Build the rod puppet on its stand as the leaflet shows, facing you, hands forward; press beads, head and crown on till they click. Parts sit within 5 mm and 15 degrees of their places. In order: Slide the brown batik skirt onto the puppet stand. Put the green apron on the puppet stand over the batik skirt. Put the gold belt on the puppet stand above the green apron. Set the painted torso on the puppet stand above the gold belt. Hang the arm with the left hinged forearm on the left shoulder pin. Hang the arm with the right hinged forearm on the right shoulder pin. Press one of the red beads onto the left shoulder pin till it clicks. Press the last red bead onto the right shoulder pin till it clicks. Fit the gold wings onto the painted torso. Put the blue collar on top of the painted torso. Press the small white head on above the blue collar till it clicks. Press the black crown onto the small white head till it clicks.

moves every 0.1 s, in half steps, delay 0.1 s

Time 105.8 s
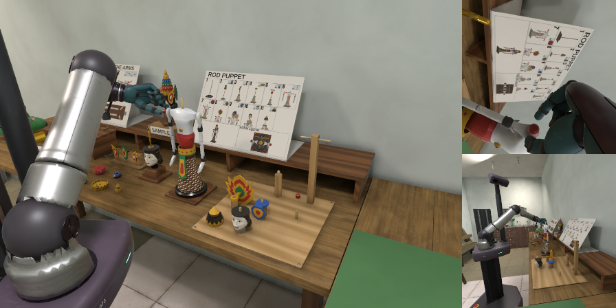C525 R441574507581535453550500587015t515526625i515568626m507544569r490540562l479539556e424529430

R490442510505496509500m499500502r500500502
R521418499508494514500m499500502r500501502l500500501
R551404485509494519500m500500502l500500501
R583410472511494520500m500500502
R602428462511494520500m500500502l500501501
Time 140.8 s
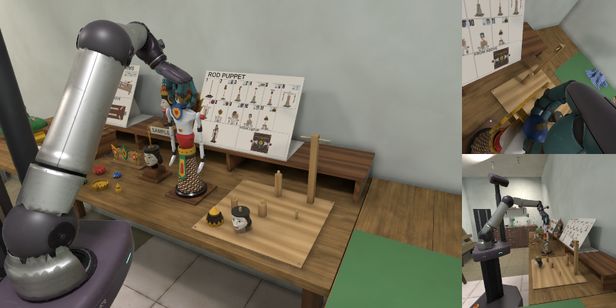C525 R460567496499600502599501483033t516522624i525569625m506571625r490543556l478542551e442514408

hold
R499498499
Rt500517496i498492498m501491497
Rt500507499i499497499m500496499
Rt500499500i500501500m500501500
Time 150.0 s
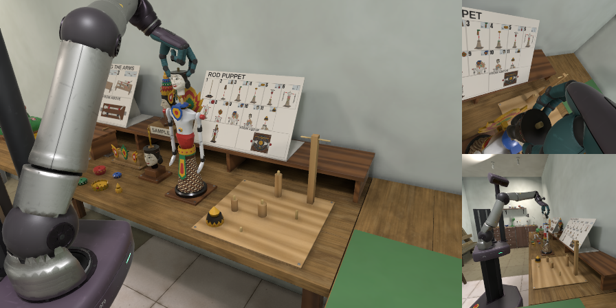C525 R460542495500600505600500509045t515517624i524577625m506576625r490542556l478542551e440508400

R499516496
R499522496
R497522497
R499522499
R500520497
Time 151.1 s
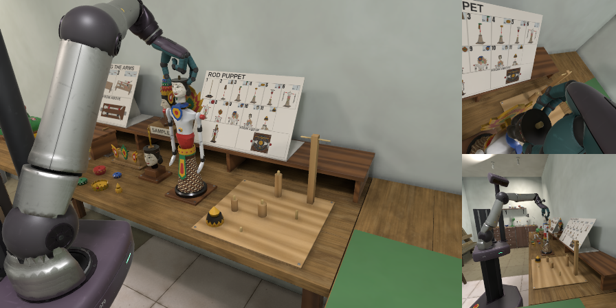C525 R460548495499600505600500509044t515517624i524577625m506576625r490543556l478542551e440508399

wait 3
Rt501517497i499490499m500492499
Rt500503500i500498500m500498500
Rt500498500i500502500m500501500
Rt500496500i500503500m500503500
Rt500494500i500505500m500506500r500499501l500499501
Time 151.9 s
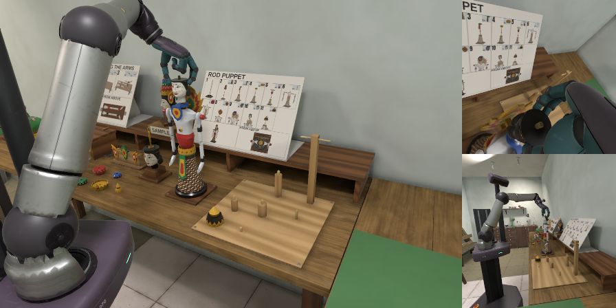C525 R460548495499600505600501509049t515515624i524579625m506578625r490543556l478542551e440508399

Ri500505500m500506500r500500503
Rt500498500i500501500m500502500r500499504l500499504
Rr500497505l501499503
R500494497r500497504l501499506
R499484499499500499500r500498504
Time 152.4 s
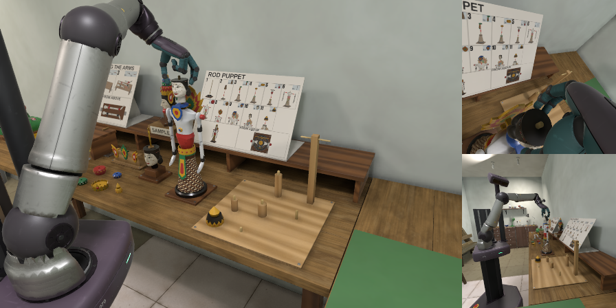C525 R460548495499600505600501509057t515511624i524583625m506583625r490541561l478540554e440508399

R499474499r500500502l500499504
R499470499497500500500r500500502l500500502
R499472499497500500500l500500501
Rr500501501
Rr500501501
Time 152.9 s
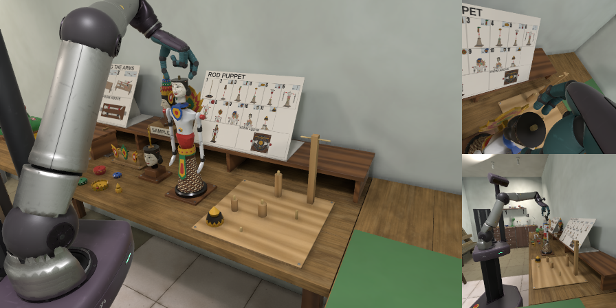C525 R460543495499600504600500509057t515511624i524582625m506583625r490539565l478539559e439509401

hold
Rt500510500i500490500m500491500
Rt500512500i500488500m500488500
Rt500511500i500488500m500488500
Rt500510500i500494500m500493500
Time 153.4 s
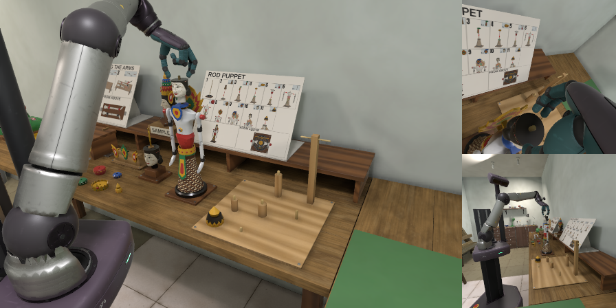C525 R460543495499600503600500509038t515520625i524572626m506573625r490540566l478539559e439509401

Rt500503500i500494500m500495500
Rt500504500m500496500
Rt500502499m500498499
Rt501511497i499495498m500495498r500500498l501500499
R499500496t500503500i499498500m500499500r500500501l501500500
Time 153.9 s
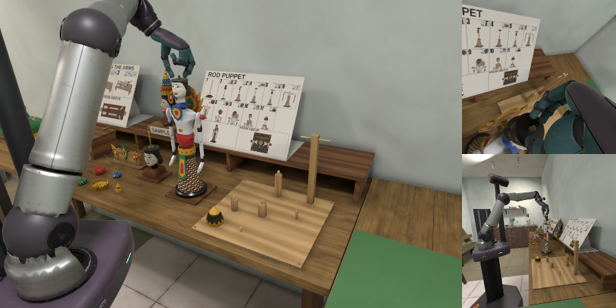C525 R460543495499600503600500509023t515527624i524565626m506566625r490540566l478539559e439509401

R500504497t500508498i499496499m500496499r500500499l500500499
R500508497t501512496i499494498m500494498r500500497l500500497
R499512499t500496501i501503500m500502501r500500501l500500501
R499512499m500504502r500500502
R500512497t499489503l500500502
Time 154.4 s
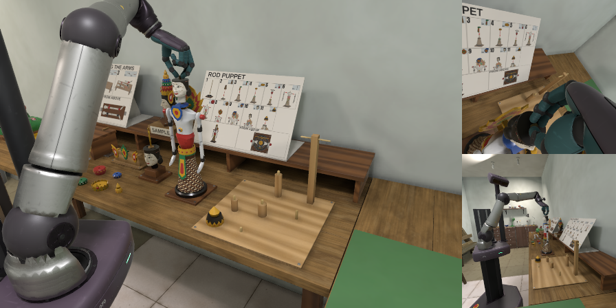C525 R460544495499600503600500509011t516536623i523561624m506562624r490540565l479539558e439509401

R500514497i500503501m500504502
R499518499500500500500t499494501
R499520499t499494502m500504502
Rt499493502m500505502
Ri500503502
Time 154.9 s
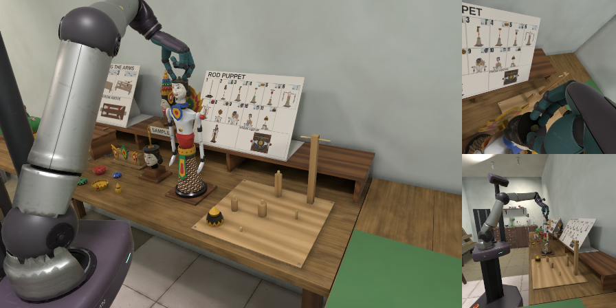C525 R460545495500600504600500509017t515531624i523563625m506562624r490540566l479539560e439508400

Rt500494501i501503501m501505502
Ri501504501m501505502
Rm501505502
R499506496t500485501i500513501m500515502
R505494487t500478500i500520500m500521501
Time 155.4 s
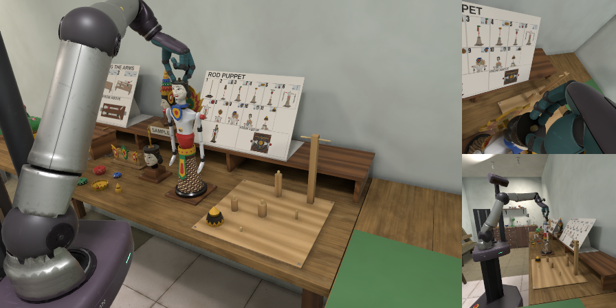C525 R460546495500600504600500509020t515529624i524564625m507564625r490540566l479539560e440508400

R514484468t500478499i500519499m500521500
R530480439t500494499i500506499m500515499
R543490411t500504500i500496500m500499500
R550516396500498503500t500507500m500492500
R553544396t500505500i500496500m500491500
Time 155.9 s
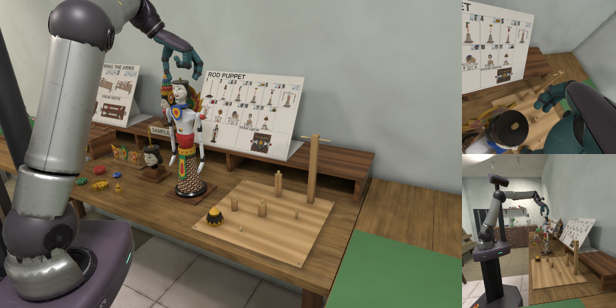C525 R466544484500600504600500509055t515513624i524580625m507585625r490540566l479539560e438502386

R549568405499498501500
R542588417
R535602429497498500500
R529612437
R526618446499496501500
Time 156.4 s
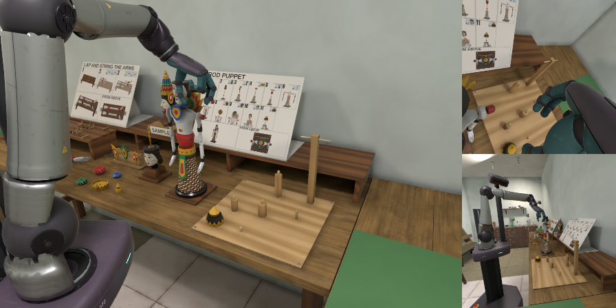C525 R475559467498600503599501511047t515516624i524578625m507578625r490540566l479539560e432498373

R522622450
R520622454499496499500
R517622457499496499500e525506507
R516624458499496499500
R515626461499496499500
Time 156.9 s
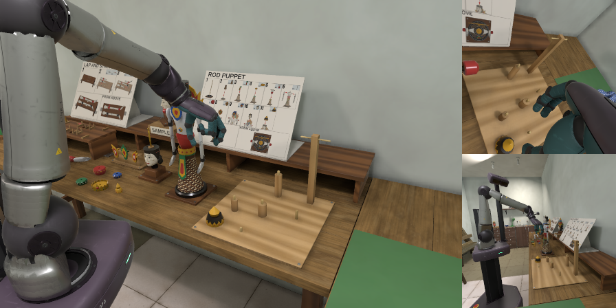C525 R481586456499600501599501514047t515516624i524578625m507578625r490540566l479539560e432498371

R511626465499496499500
R508624471499496499500
R506618478499496499500
R503604483
R502580490501498499500
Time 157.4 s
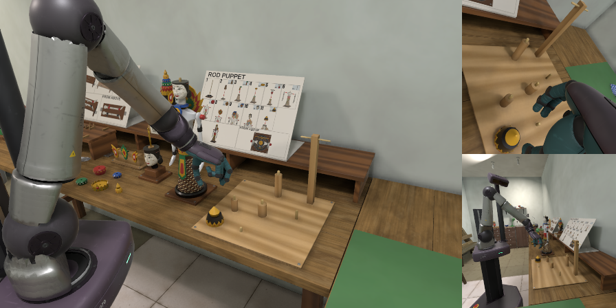C525 R484614449499600500599501517047t515516624i524577625m507578625r490540566l479539560e443502379

R499552496501498499500
hold
R499508499
hold
hold
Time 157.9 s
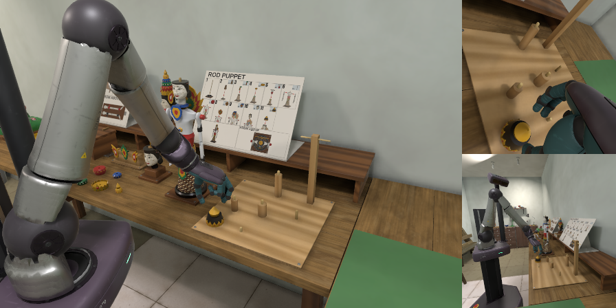C525 R484626448500600500598500518047t515516624i524577625m507578625r490540566l479539560e449505385

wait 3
R500498497
hold
R500498497
hold
hold
R499512499
R499528499
R499542499
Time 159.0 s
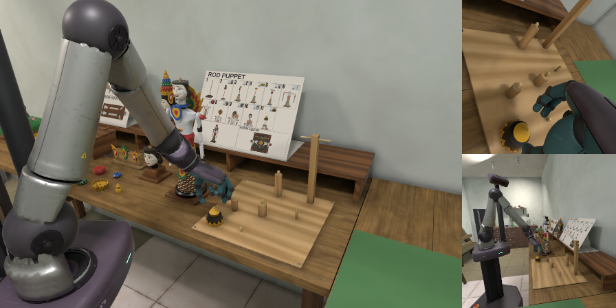C525 R485626448500600500598500518047t515516624i524577625m507578625r490540566l479539560e449506385

R499546499
R499540499
R499530499
R499516499
hold
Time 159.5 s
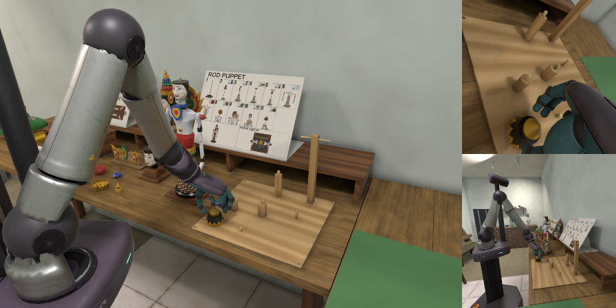C525 R485635448500600500598500518047t515516624i524577625m507578625r490540566l479539560e454510391

hold
Rt500503500i500495500m500495500
hold
Rt500504500i500495500m500495500
Rt500504500i500496500m500495500
